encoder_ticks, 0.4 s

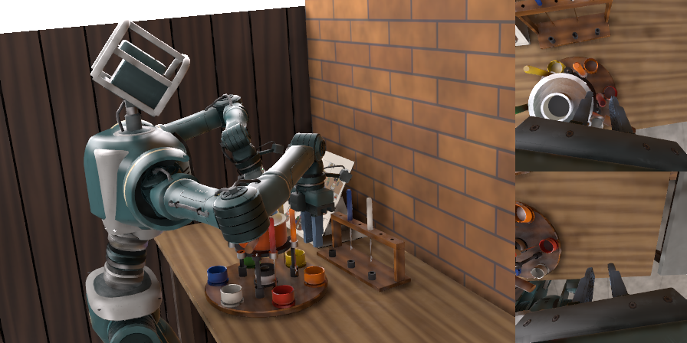R joints 112 80 -99 125 -79 99 -145, 339 -334 274, -1 -1 -100, 19 -98 1, 26. L joints 102 9 -90 118 -100 86 -88, 347 -59 265, 35 -12 -93, -32 -95 0, 30. Torso joints 434. Base. Camera -188 -1543 803, 31 91 -27, 94 -34 -8
3320,2956,927,3471,1145,3175,397,26,3214,2146,1022,3386,912,3026,1042,30,434,0,0,2048

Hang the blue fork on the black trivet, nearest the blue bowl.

3320,2956,927,3471,1145,3175,397,25,3210,2229,1020,3281,935,3026,929,30,434,0,0,2048
